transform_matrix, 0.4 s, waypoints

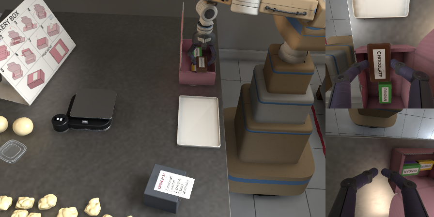R 392 -104 111, 7 24 -97, -1 97 24, 5, tips 0 -11 146, 0 11 146. L 427 176 106, -1 9 -100, 100 1 -1, 41, tips 0 29 146, 0 -29 147. Base. Camera 538 1418 1114, 3 -69 -72, -100 -5 2
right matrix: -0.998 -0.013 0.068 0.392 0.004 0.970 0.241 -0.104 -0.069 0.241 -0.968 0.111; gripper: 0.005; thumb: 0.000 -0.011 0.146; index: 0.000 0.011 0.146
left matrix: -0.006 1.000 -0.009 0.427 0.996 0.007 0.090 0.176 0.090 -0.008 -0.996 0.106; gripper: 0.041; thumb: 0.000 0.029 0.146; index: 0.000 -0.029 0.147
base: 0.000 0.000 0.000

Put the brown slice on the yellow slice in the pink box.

right matrix: -0.998 -0.013 0.068 0.392 0.004 0.970 0.242 -0.105 -0.069 0.242 -0.968 0.111; index: 0.000 0.011 0.147
left matrix: -0.005 1.000 -0.006 0.432 0.996 0.005 0.087 0.129 0.087 -0.005 -0.996 0.099; gripper: 0.026; thumb: 0.000 0.022 0.145; index: 0.000 -0.019 0.145
